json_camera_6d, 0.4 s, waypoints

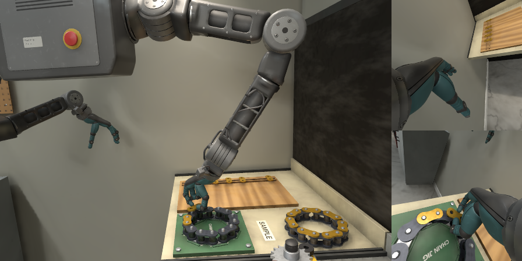R 1 251 859, 3 99 15, -65 -9 75, 8, tips 18 30 106, 18 63 108, 6 44 63, -10 43 56. L -397 56 1161, 6 98 18, -79 15 -59, 96, tips 15 12 123, 21 -106 124, 4 -106 125, -13 -107 122. Base. Camera 456, -5 -98 -18
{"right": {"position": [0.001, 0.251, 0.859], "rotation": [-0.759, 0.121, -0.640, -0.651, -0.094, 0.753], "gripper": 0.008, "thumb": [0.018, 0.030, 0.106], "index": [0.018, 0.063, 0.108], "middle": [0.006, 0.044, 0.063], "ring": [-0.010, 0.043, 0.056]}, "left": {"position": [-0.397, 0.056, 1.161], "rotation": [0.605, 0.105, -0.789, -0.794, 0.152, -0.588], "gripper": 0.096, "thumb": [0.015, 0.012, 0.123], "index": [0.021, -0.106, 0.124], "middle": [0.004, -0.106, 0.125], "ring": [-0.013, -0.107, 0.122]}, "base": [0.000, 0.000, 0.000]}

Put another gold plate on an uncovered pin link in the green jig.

{"right": {"position": [0.002, 0.252, 0.858], "rotation": [-0.737, 0.121, -0.665, -0.676, -0.116, 0.728], "gripper": 0.000, "thumb": [0.018, 0.037, 0.103], "index": [0.019, 0.055, 0.105], "middle": [0.006, 0.044, 0.063], "ring": [-0.010, 0.043, 0.056]}, "left": {"position": [-0.397, 0.055, 1.161], "rotation": [0.605, 0.105, -0.789, -0.794, 0.152, -0.588], "gripper": 0.096, "thumb": [0.015, 0.012, 0.123], "index": [0.021, -0.106, 0.124], "middle": [0.004, -0.106, 0.125], "ring": [-0.013, -0.107, 0.122]}, "base": [0.000, 0.000, 0.000]}
